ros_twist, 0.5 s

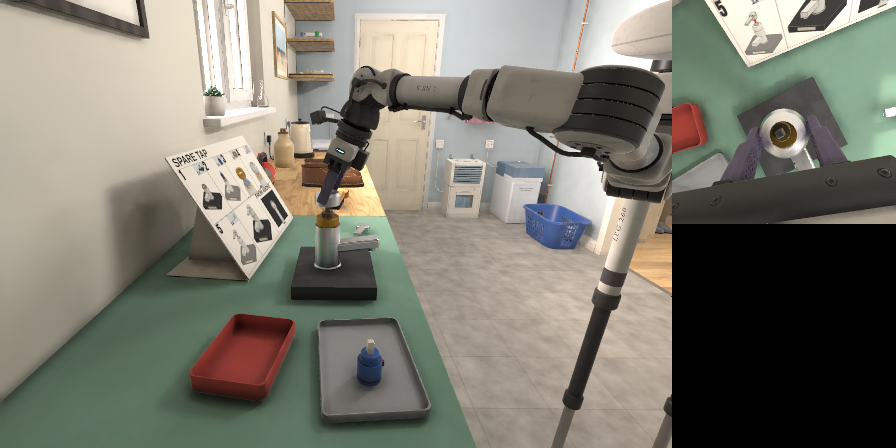R 839 -2 188, 37 -6 -93, -18 -98 -1, 53. Camera 766 718 383, 7 -94 -34, -100 -8 1

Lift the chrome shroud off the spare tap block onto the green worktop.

twist: {linear: {x: 0.040, y: -0.206, z: 0.028}, angular: {x: -0.01, y: -0.01, z: 0.00}}
gripper: {position: 0.043}
